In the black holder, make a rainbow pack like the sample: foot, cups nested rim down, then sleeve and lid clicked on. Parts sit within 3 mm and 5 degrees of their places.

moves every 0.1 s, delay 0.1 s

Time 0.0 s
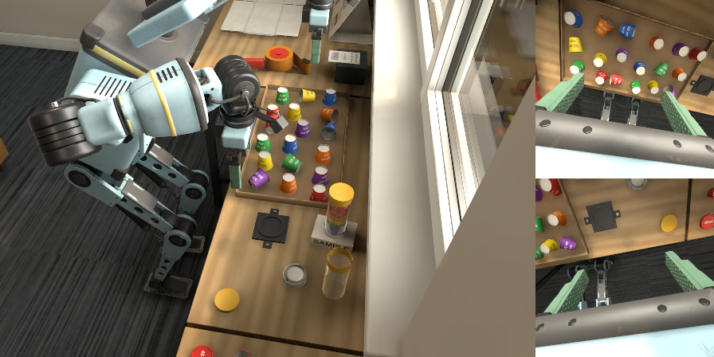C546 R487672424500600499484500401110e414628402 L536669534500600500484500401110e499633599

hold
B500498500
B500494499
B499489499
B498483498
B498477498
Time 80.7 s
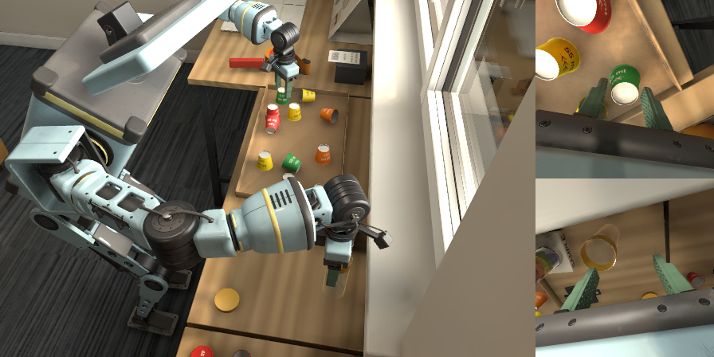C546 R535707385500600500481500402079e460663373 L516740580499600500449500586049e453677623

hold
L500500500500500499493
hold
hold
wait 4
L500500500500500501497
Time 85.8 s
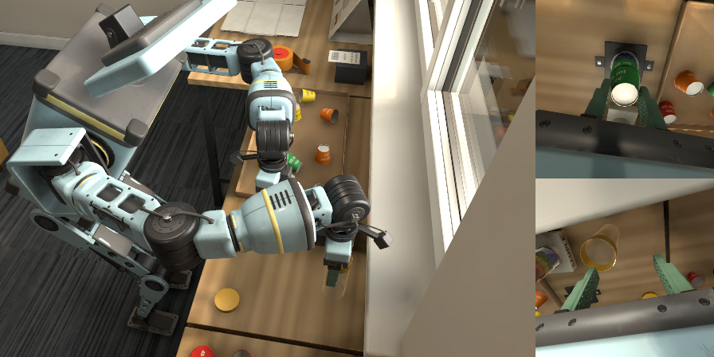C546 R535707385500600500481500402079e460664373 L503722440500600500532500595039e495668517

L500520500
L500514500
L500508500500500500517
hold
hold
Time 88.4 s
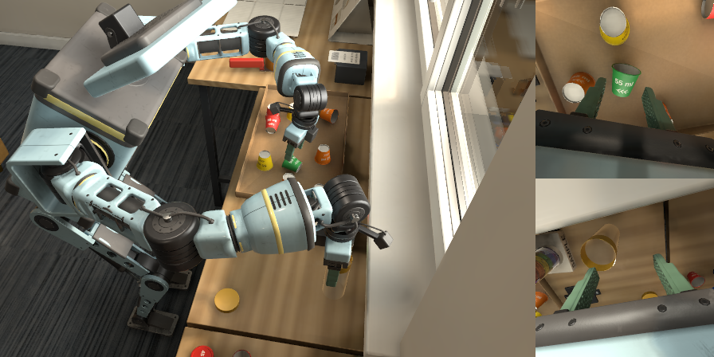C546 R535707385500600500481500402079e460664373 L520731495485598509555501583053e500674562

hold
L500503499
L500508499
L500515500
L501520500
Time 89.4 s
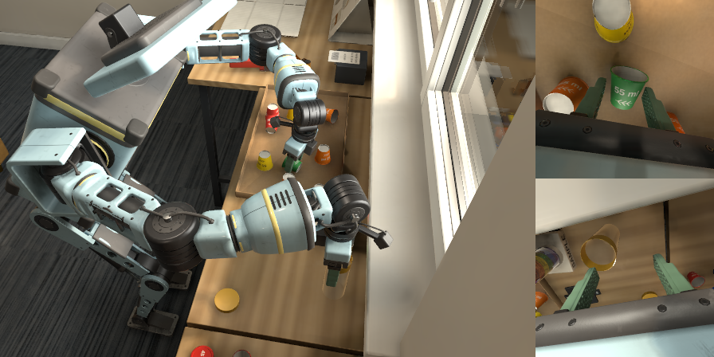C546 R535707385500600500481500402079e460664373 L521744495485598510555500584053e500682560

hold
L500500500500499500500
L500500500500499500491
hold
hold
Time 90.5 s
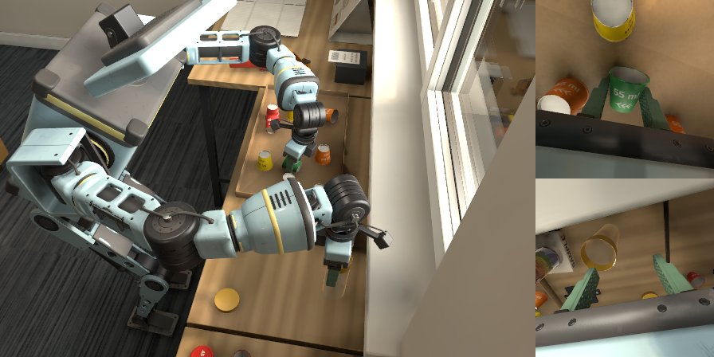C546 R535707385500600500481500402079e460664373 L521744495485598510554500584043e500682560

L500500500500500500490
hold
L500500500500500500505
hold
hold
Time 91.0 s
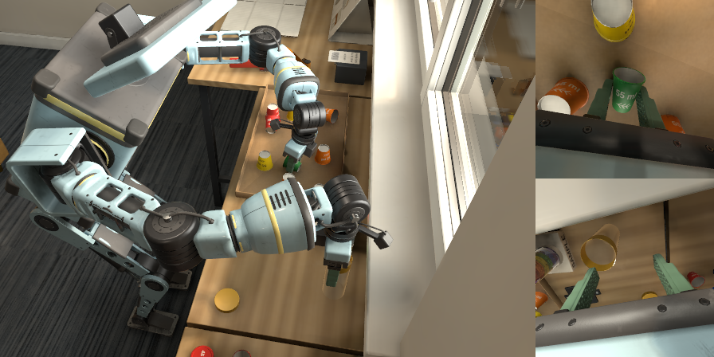C546 R535707385500600500481500402079e460664373 L521744495485598510554500584042e500682560

hold
hold
hold
hold
hold
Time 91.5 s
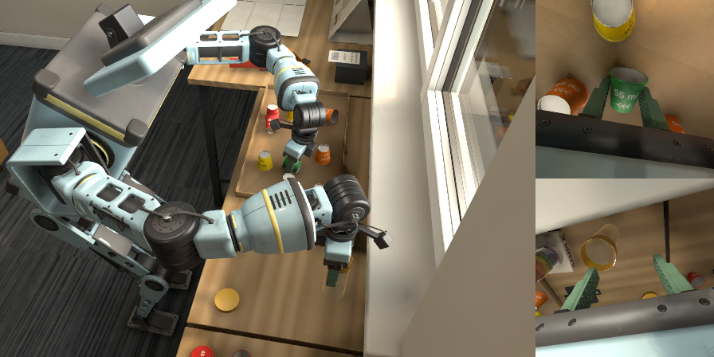C546 R535707385500600500481500402079e460664373 L521744495485598510554500584042e500682560

L500492500
L500482500e500488502
L501469500e500481502
L500459499499500499500e500478501
L500458492496500495500e499480503
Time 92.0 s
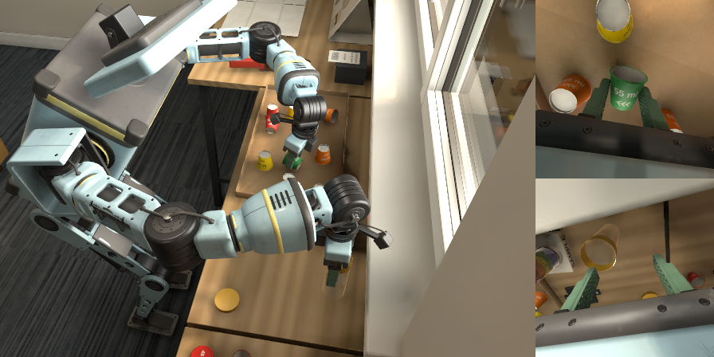C546 R535707385500600500481500402079e460664373 L521735495485598510554500584043e500675561

L500464485492500490500e498483506
L501476474486500482500e497489511
L502486464481500475500e497495512
L501491458477501471500e497501512
L501491456476501469500
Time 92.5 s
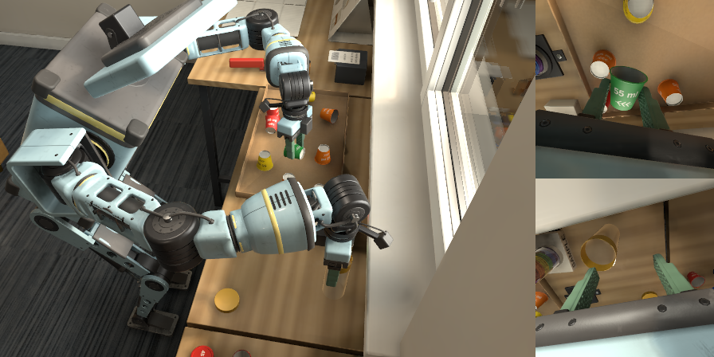C546 R535707385500600500481500402079e460664373 L521721482516598486555503583043e499670566

L500491457476500470500
L499493459478500472500e503512495
L499490461479501473500e503513489
L499489463479501473500
L496486463479500473500
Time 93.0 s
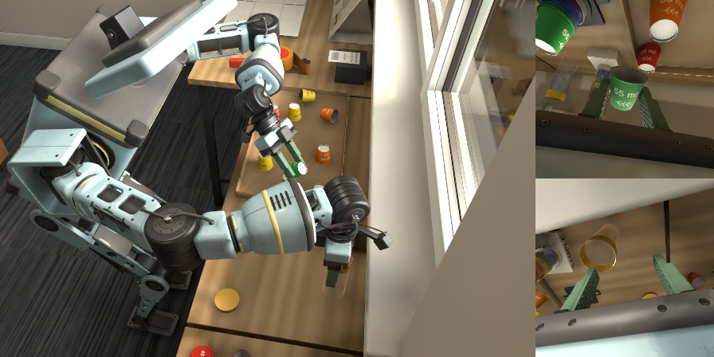C546 R535708385499600500481500402079e460665373 L521717462556569454558507581043e500675564

L488490462481500474500
L478486460484500476500
L466485461488500480500
L457486462491500483500
L453489463493500485500
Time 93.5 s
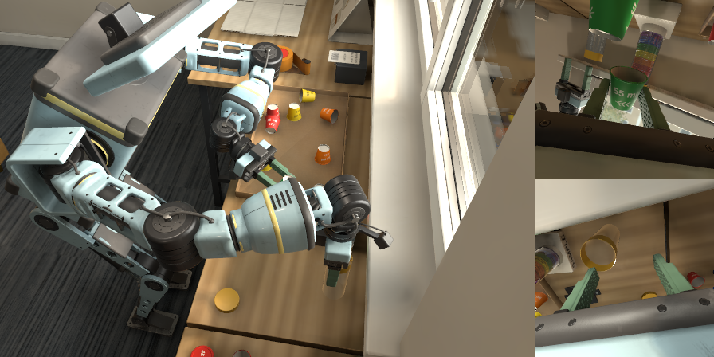C546 R535707385500600500481500402079e460664373 L511709442576521438562506578043e500690546

L456495467495500488500e490510446
L466506475497500491500
L478515484498500494500
L490518493
L497516498
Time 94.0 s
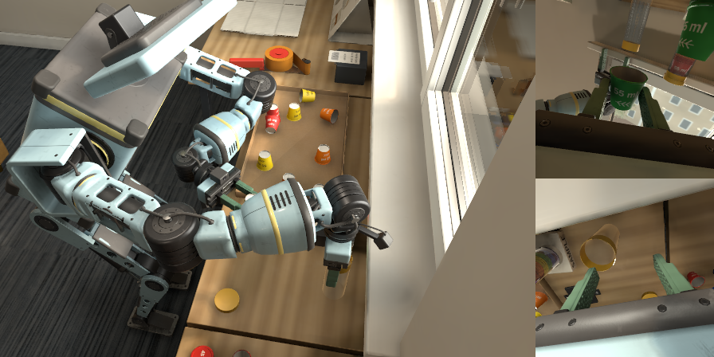C546 R535707385500600500481500402079e460664373 L491709426578500437563500578043e495697522

L500509500
hold
hold
L505500505
L511500512
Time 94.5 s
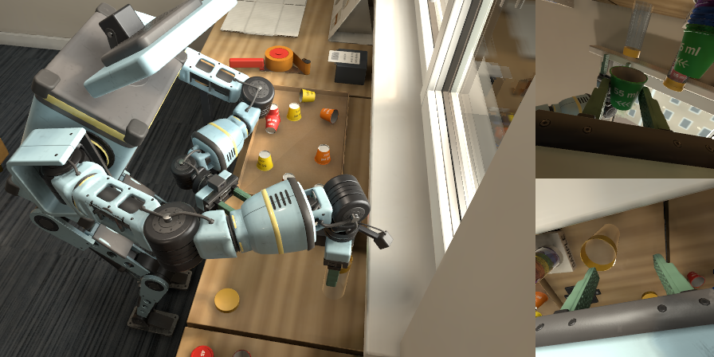C546 R535707385500600500481500402079e460664373 L491714426578500437563500578043e494700522

L520501521
L525502526
L524504525e509492533
L518508520e505495524
L510515511
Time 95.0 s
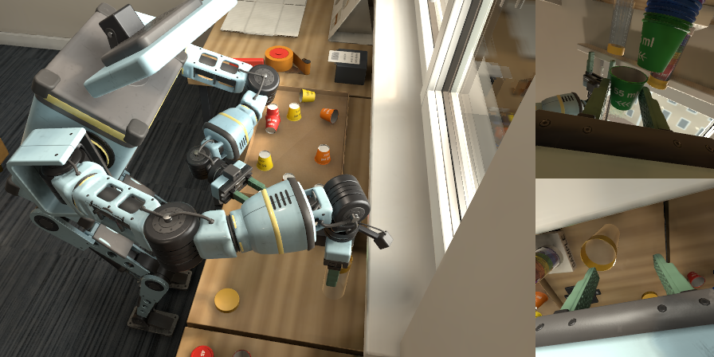C546 R535707385500600500481500402079e460664373 L501715437578500437563500578043e498697537

L504522504
L501525501
L500523500
L499517500
L500510500500500500514
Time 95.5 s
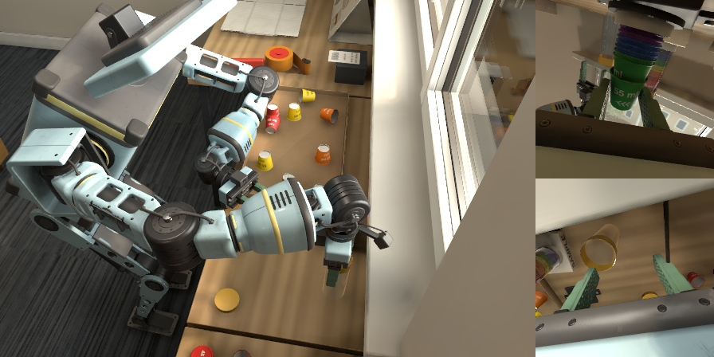C546 R535707385500600500481500402079e460664373 L503725439578500437563500578043e497702538

hold
L500501500
hold
hold
hold
L500492500
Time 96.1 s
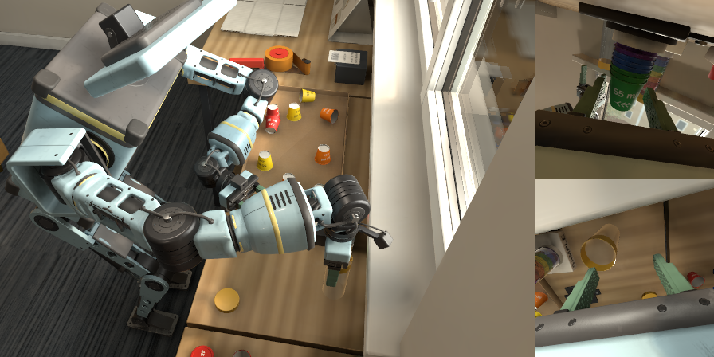C546 R535707385500600500481500402079e460664373 L503728439578500437563500578057e497704538

L501483500499500501500
L505477501495500505500e504488505
L509476503489500512500e503492511
L516481505480499521500e501502519
L523490507473498529493
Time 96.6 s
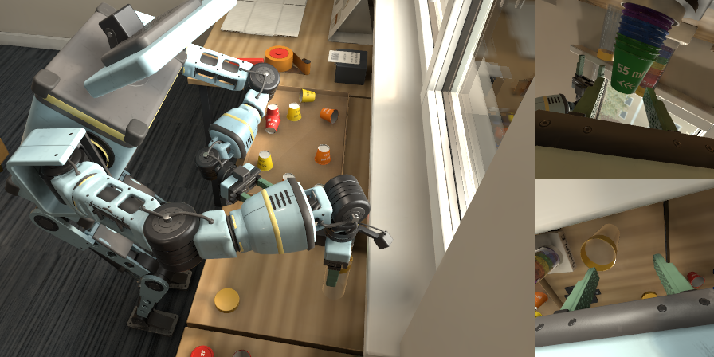C546 R535707385500600500481500402079e460664373 L506718440578503437561517577057e498701543

L526497509469496534500
L527499510468495536500
L527500509467494536500e491520521
L526500511469492536500
L518502517476490537500
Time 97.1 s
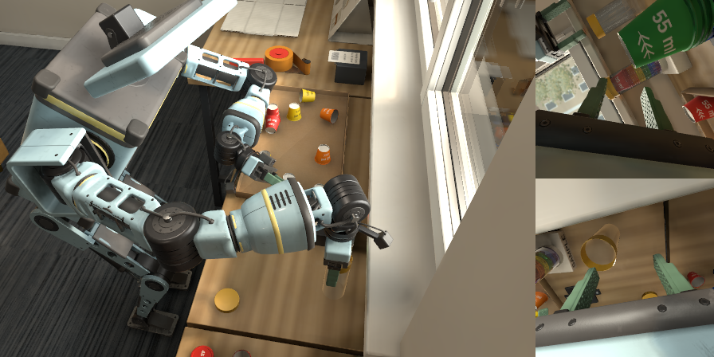C546 R535707385500600500481500402079e460664373 L518716444577516438527580554050e495710553

L508503525484489537500
L494504535495489537500
L484505543504489538500e504484516
L477506548510489538500e506480513
L474505550513488538500e505483509
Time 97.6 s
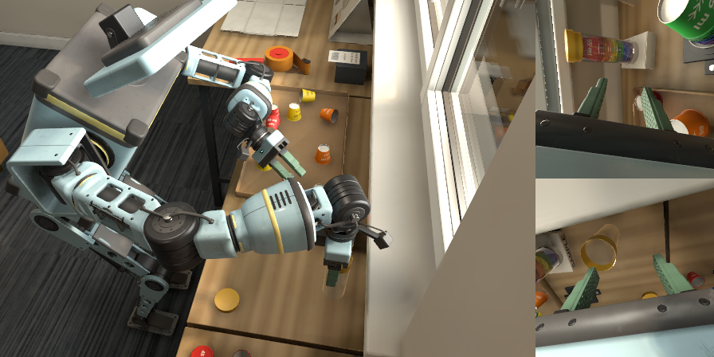C546 R535707385500600500481500402079e460664373 L519718462563559450450580532050e494708563

L473505551515486537500e505484506
L473503551516484535500e507472510
L473504551518483533500e508459517
L474504549518484531500e505454520
L480512539516486524500e502465517
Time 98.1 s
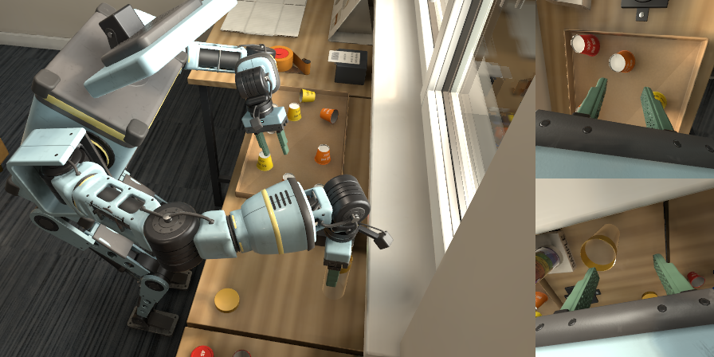C546 R535707385500600500481500402079e460664373 L505720489520597484406524526050e497693571

L486519528512490517500e499479513
L492522515507495509500e498494508
L498518506
L500512501
hold
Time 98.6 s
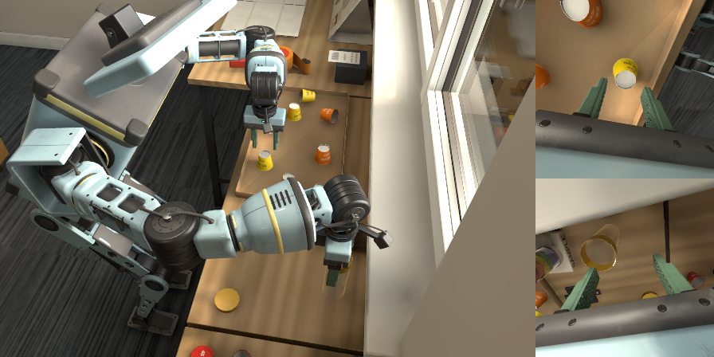C546 R535707385500600500481500402079e460664373 L500729499500600500401500516050e496689575

L500500500500500500500
hold
L500501500
L500505500
L500510500
L500516500
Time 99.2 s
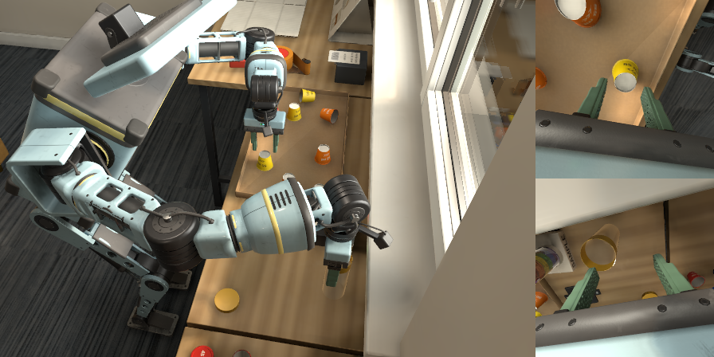C546 R535707385500600500481500402079e460664373 L500731499500600500401500516050e496689575

L500521501
L499519501
L499513501
L500507500
hold
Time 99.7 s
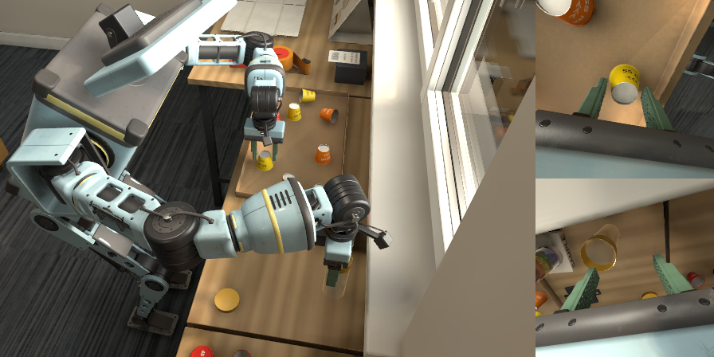C546 R535707385500600500481500402079e460664373 L500740499500600500401500516050e494694576

L500500500
L500499500500500500492
hold
L500500500
hold
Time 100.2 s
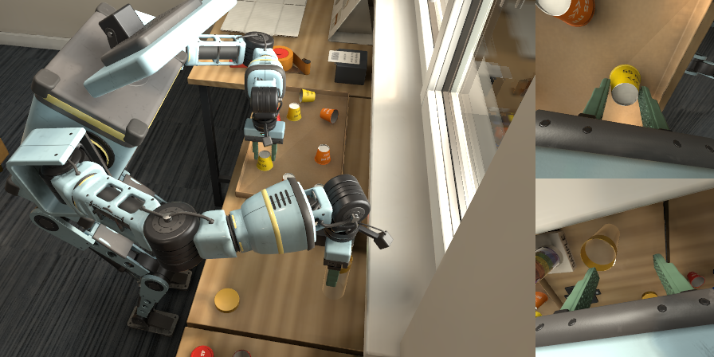C546 R535707385500600500481500402079e460664373 L500740499500600500401500516042e494694576

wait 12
L500500500500500500497
hold
hold
hold
hold
hold
L500493500
L500484499
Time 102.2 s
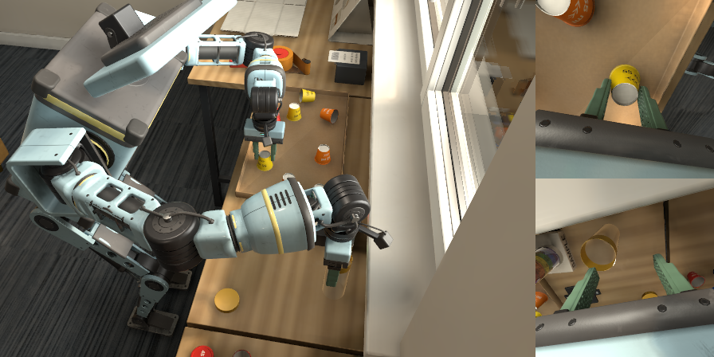C546 R535707385500600500481500402079e460664373 L499740499500600500401500516039e495694576

L501474493500498500500
L501470484500496500500e509481482
L502470469500492500500e513470469
L503474456500489500500e514471456
L504477449500487500500e511480448
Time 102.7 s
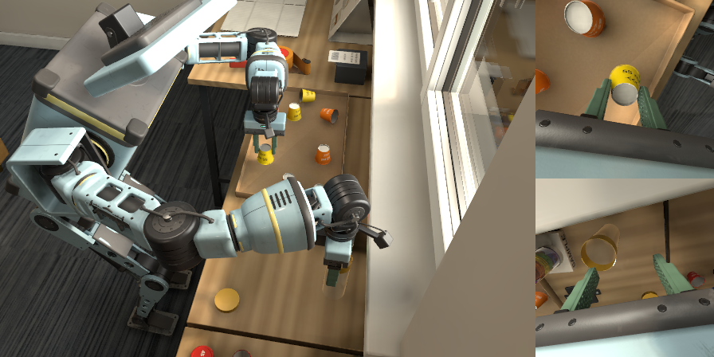C546 R535707385500600500481500402079e460664373 L500727492500600500400500509039e498685569

L504479446500486500500e507485445
L504480444500486500500e502475445
L504481444500486500500e498473446
L504479444499486500500e493476445
L503482446499486500500
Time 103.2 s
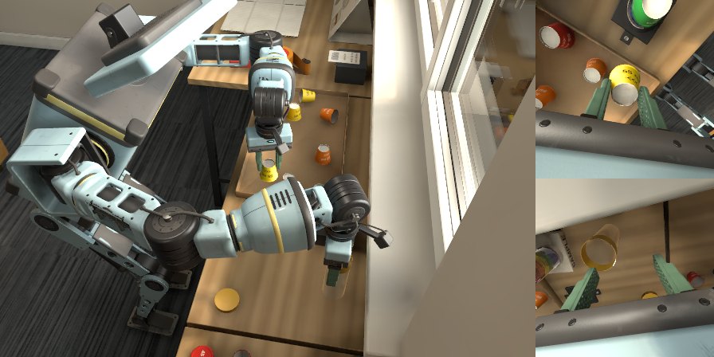C546 R535707385500600500481500402079e460664373 L502715463500600501401500484039e501673539

L504486451499488499500
L503498461500490500500
L503503476500494500500
L502507489499497499500
L501506497
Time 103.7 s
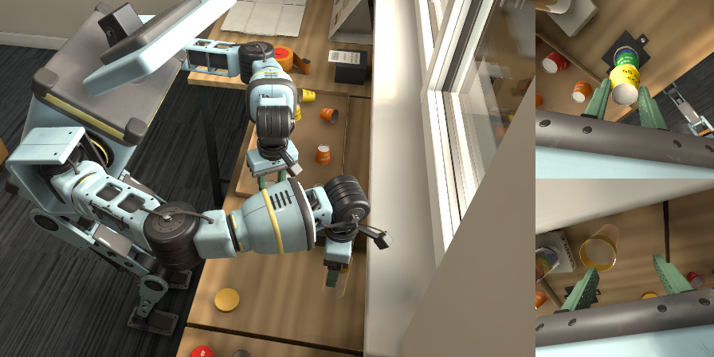C546 R535707384500600500481500402079e460664373 L503711440499600501407500464039e495669516

hold
hold
hold
L500505500
L500510500
